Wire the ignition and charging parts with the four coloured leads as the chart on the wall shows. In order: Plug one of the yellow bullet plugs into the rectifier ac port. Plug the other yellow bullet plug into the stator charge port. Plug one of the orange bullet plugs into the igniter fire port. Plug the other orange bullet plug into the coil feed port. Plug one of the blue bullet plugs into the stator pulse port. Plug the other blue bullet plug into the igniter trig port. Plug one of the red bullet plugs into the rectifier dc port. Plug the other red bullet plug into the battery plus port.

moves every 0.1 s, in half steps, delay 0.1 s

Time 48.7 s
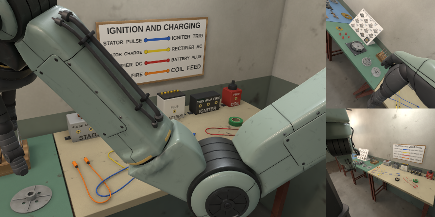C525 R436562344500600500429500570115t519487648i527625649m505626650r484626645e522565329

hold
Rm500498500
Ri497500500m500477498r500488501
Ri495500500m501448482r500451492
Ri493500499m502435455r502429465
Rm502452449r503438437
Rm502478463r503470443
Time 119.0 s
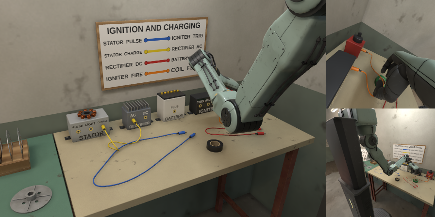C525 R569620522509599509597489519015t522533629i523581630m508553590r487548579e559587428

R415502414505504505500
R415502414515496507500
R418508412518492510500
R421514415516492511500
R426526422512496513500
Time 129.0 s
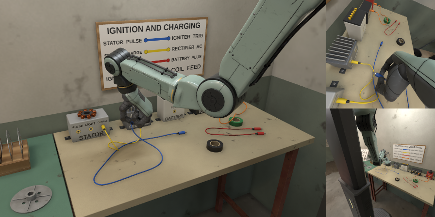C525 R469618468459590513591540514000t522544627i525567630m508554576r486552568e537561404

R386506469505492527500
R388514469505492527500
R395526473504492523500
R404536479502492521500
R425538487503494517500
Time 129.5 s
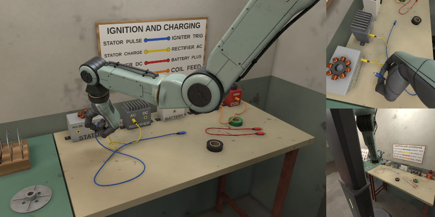C525 R438622459439578512578558522000t522544627i525567630m508554576r486552568e527557402

R448534494502496513500
R471524500500498508500
R487512502t505521488i505479485
R497504504
R500502502
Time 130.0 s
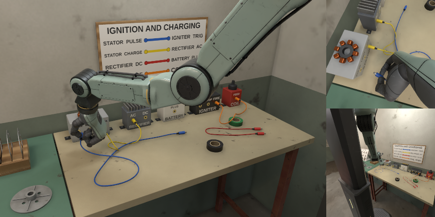C525 R427628458432573511573564524000t522544627i525567630m508554576r486552568e521553403

hold
hold
hold
hold
R502498500e504508499
Re504516499
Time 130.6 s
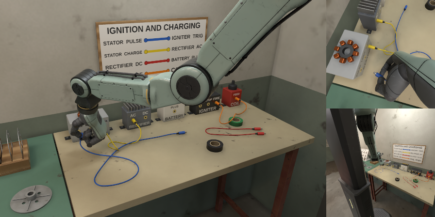C525 R427628458432573511573564524000t522544627i525567630m508554576r486552568e520553404

Re504522499
Re504526499
Re504532499
Re504536499
R498498500e502538498
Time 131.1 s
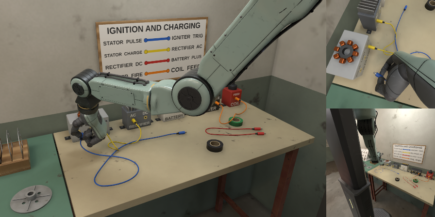C525 R428628458432573511573564524000t523544627i525567630m508554576r486552568e522559403

Re502540500
Re502542500
Re500540500
Re500540500
Re500538502
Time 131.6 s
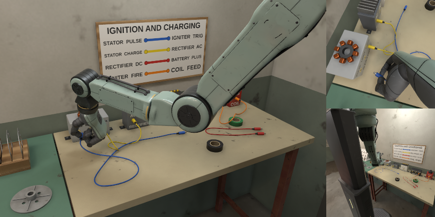C525 R427628458432573511573564524000t523544627i525567630m508554576r486552568e522571403

Re498536502
Re498532502
R500502500e498528502
Re498522502
Re500518502
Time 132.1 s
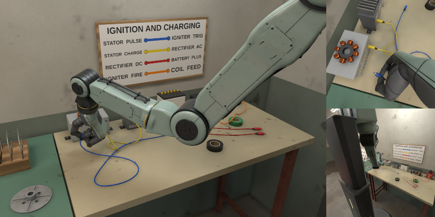C525 R427628458432573511573564524000t523544627i525567630m508554576r486552568e521580403

hold
Re500508500
hold
hold
hold
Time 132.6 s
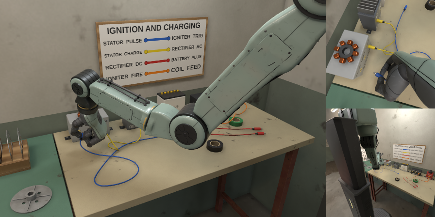C525 R427628458432573511573564524000t523544627i525567630m508554576r486552568e520583404

hold
R504498501500498500500
R512494500500498498500
R532486502499496494500
R555476503498494489500
R581470502497490483500
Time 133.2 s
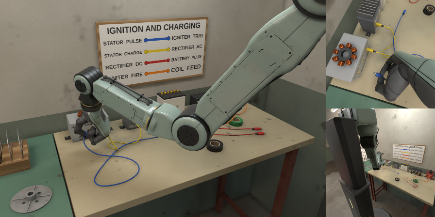C525 R432625458434575509574562526000t523544627i525567630m508554576r486552568e522584403

R604472502498486477500
R620480503506480479500
R630492503516476483500
R632498502520476482500
R634500502521474478500
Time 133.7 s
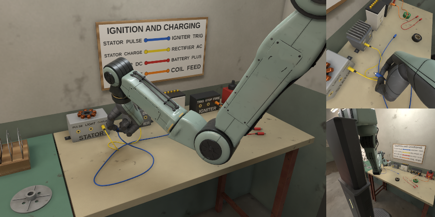C525 R464620459447585505578546543000t523544627i525567630m508554576r486552568e537592400

R634502504520476471500
R632504504517478467500
R630508503514482462500
R626516503508486459500
R613534504500492459500
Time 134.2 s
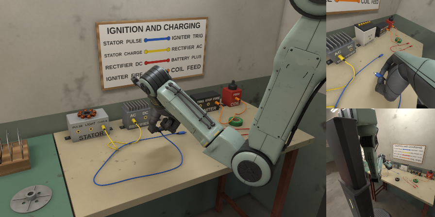C525 R501622461472595510575516564000t523544627i525567630m508554576r486552568e559599388

R599552503493498464500
R579566503493500472500
R559570502496498479500
R537558499498498487500
R518540500501498494500
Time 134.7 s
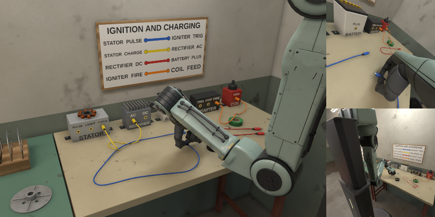C525 R525637461497600505575499567000t523544627i525567630m508554576r486552568e570601381

R506524501
R500512500
hold
hold
hold
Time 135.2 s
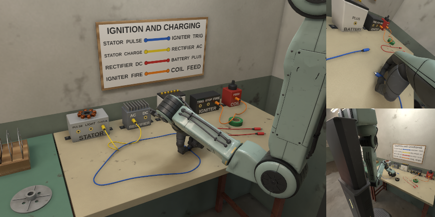C525 R526642462498600506574497567000t523544627i525567629m508554576r486552568e572601380

hold
R500500500t502511495i502488493
Rt499500500i500499500
R500498500t500499500i500501500
R500496500
R500498500t501500499
Rt501499499i500501499
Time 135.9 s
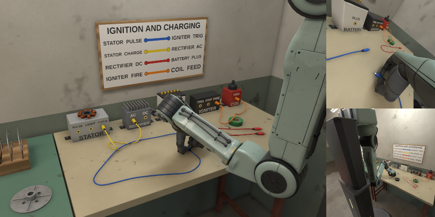C525 R526641461498600506574497567001t522542627i524569630m508554576r486552568e572601380

R503492496t500495500i499505500m500500501r500500501
R505480495t500491501i499510500m500499506r500498505
R508470491t499493502m500500507r500499506
R510466490t499497501i499505500m500500507r500499506
R508470491i500501501m500500507r501499506
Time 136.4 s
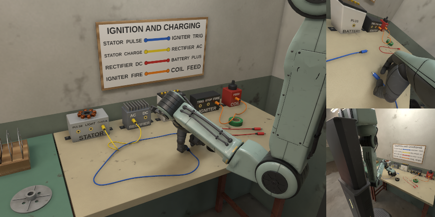C525 R527637460498600506574497567012t523534628i524577630m508553581r486550572e572601379

R505476493t500501500m500499506r501498505
R503486496r501498504
R500494498r500499503
Rm500500501
hold
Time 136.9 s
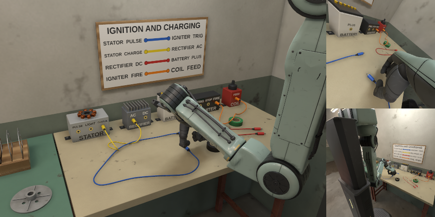C525 R528632459498600506574497567012t522534628i524578631m508552589r487548579e573601379

hold
R500502502
R497506504500502498500
R495516507500508498500
R492526511500512500500
R489532512500512500500
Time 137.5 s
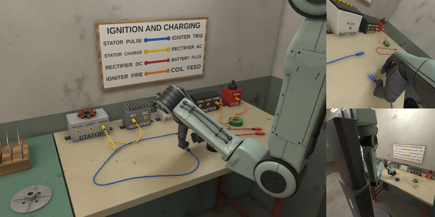C525 R528634460500600506577496564012t522535628i524578631m508553589r487548580e571601380

R492534511500510500500
R495528505500506500500
R498520502
R500512502
hold
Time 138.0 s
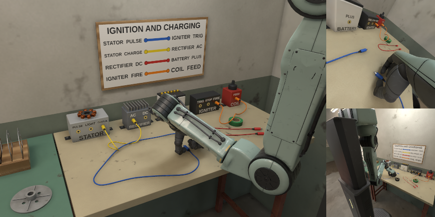C525 R526642462500600506580496559012t522535628i524578631m508553589r487548580e569601382

R500502500
hold
Rt500500501
Ri499500500
Rt500501501i500498500
Rt500504500i500495500
hold
Ri501495500
Rt500502500i501495500
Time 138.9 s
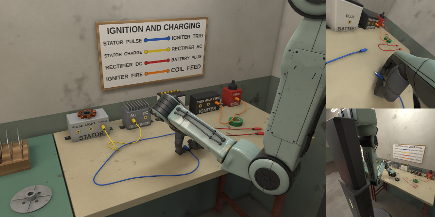C525 R526642462500600506580497559007t522537628i524575631m508552589r487548580e569601382

Ri501495500
Rt500502500i500495500
Rt500502500i500495500
Rt500500501i499500500
Rt501508496i502492495m500500498r500500498
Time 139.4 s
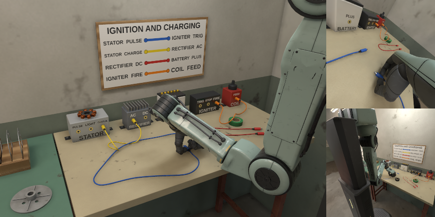C525 R526642462500600506580496559002t522540628i524568631m508552589r487548580e569601382

Rt502518490i503484489m500500496r500500496
Rt503525485i505477484
Ri504479486m500500496r500500496
Rt505524488i503478486m500500496r500500497
Rm500500496r500500497
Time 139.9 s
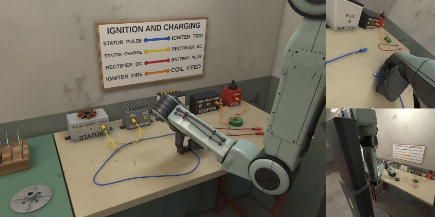C525 R526642462500600506580496559000t521543626i526566629m508553585r487548576e569601382

R500500500i505477485m500500496r500500497
Rt506523487i505477484m500500496r500501497
hold
R500500500t506523486m500500497r500501497
R500496500
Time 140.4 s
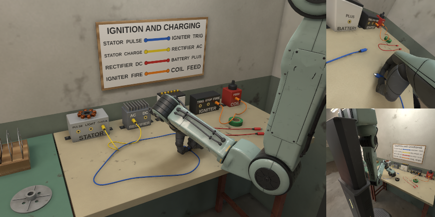C525 R526642462500600506580496559000t520544627i525566630m508553579r487549571e569601382

R498484500m500501498r500501497
R496472499502500500500
R486456499503500505500
R470442498506496511500m500501499r500501499
R447432498510494520500
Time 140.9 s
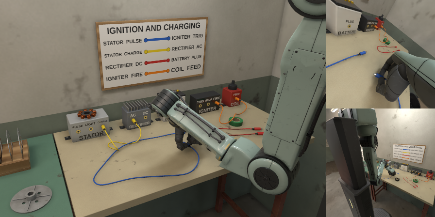C525 R524636462498600507581497559000t520544627i525566630m508554576r487550568e568601383

R429434496513494527500
R409448496510498533500
R395464495503504537500
R385482495495510538500
R377494494488514538500
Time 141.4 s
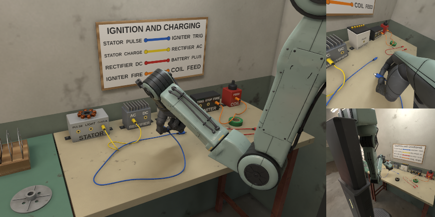C525 R502620461472595515578513561000t520544627i525566630m508554576r487551567e561600387

R374500495483518535500
R374502495480520531500
R375502493479520524500
R373502493478520518500t507523486
R374508495481518515500
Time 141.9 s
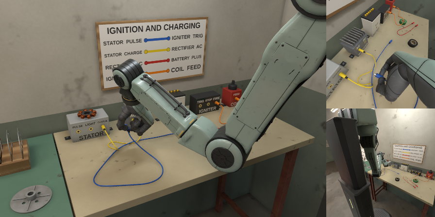C525 R466619458447585509579544543000t520544627i525566630m508554576r487551567e541594397

R380516497487516516500
R393528497495514517500
R406538500498510518500
R432538503501506516500
R458530506502504513500
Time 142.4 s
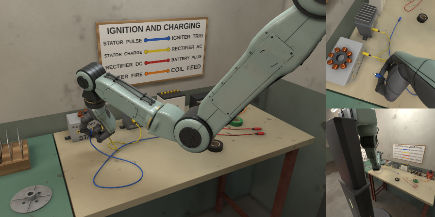C525 R434625457437577509576559526000t521543627i525566630m508554576r487551567e523584403

R478518506
R491508504
R500504502500500502500
hold
hold
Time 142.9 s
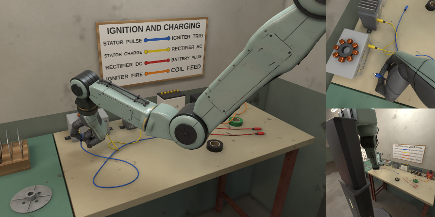C525 R427629458433573511573563525000t521543627i525566630m508554576r487551567e521583403

hold
R500500502
R497502505496496497500
R495504515491490492500
R491508525484484489500
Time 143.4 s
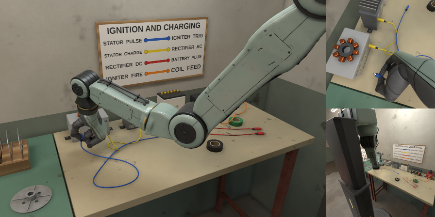C525 R427629458434574508573563526000t521543627i525566630m508554576r487551567e520583404

R487508532480478486500
R487508536481476484500
R487506532486482487500
R491502527491490492500t507523487i505477483
R492500519495494497500
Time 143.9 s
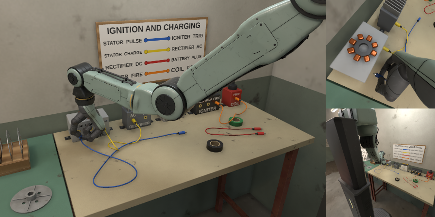C525 R424632466444582485576558530000t521543627i525566630m508554576r487551567e509570416

R495498517
R495498515500502500500
R493496515500504500500
R493496515498506500500
R493496517498506500500
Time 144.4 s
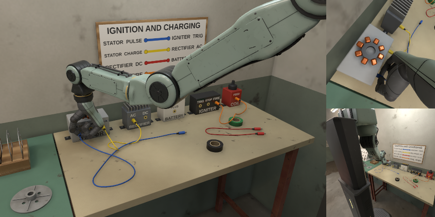C525 R423632469445582483577557529000t522543627i525566630m508554576r487551567e505563421

R491496516498504500500
R490496518
R492494519500502500500
R493496513t504523486
hold
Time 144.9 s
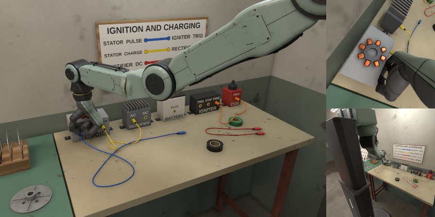C525 R422632471446582482578557526000t521544627i525566630m508554576r487551567e502558423

hold
hold
R496496507502498502500
R499498504504496503500
R500498500505494503500
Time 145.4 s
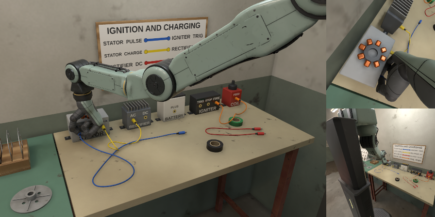C525 R422632471445582483578557527000t520544627i525566630m508554576r487551567e503559423

R502500498
R502500498502496500500
hold
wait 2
R500500498
Rt503512494i503487493
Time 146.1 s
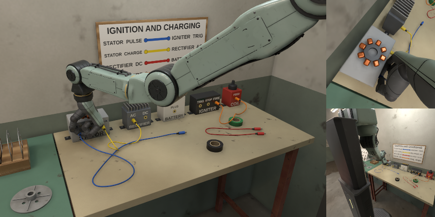C525 R422632471445582483576557530000t521543627i525566630m508554576r487551567e504562422

R500498498t499500500i500499500
R500496498t500499500i500501500
R500496498
Rt500500499i500500499
Rt500499499i500500499
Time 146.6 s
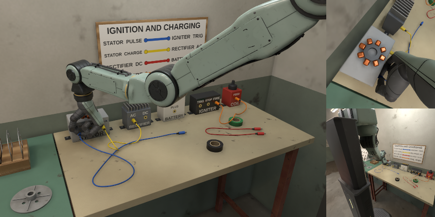C525 R422632470445582483576557530001t521542628i524568631m508554576r487551567e505562421

R503494496502498500500t500495500i500504499m500500501r500500501
R508484491t501490501i499511499m500499506r500498506
R519474485500490498500t501490502i498514499m500499507r500497508
R533468480501478496500t501495501i499509500m500500507r500497508
R548468475503466495500i500502500m500500507r500499507
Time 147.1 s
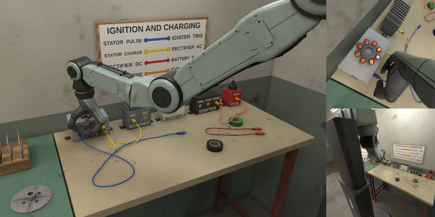C525 R425627468447583480575556536016t522532629i523580630m508553582r487549573e507566419

R565472472504452493500i500499501m500499506
R570476475505444493500m500499505
R569482481505440493500r500500501
R564490494506438491500r500500501
R557494509507438493500
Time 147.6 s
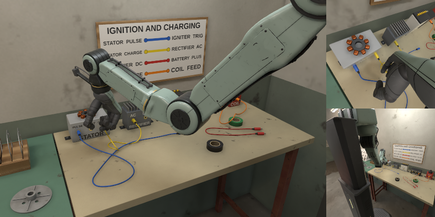C525 R444621461466587464552549570015t522532629i523581631m508553589r487548579e519579413

R551498518509438496500
R547500522509438496500
R544500523511438496500
R545500521511440498500
R546500523510440500500
